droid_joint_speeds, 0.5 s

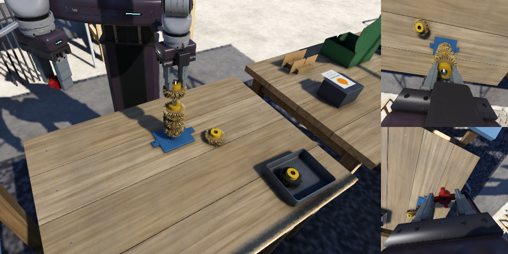R joints -17 20 26 107 0 27 -135, 392 -84 1051, 0 0 -100, -47 -88 0, 49. L joints 2 13 41 120 -4 5 30, 309 198 995, 1 1 -100, 48 -88 0, 33. Torso joints 842. Base. Camera 900 192 1414, -70 7 -71, 3 100 7

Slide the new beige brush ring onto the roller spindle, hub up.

[0.00, 0.00, 0.00, 0.00, 0.00, 0.00, 0.00, 0.58, 0.01, 0.12, 0.31, -0.30, -0.12, -0.12, 0.12, 0.37, 0.000, 0.000, 0.000, 0.000]
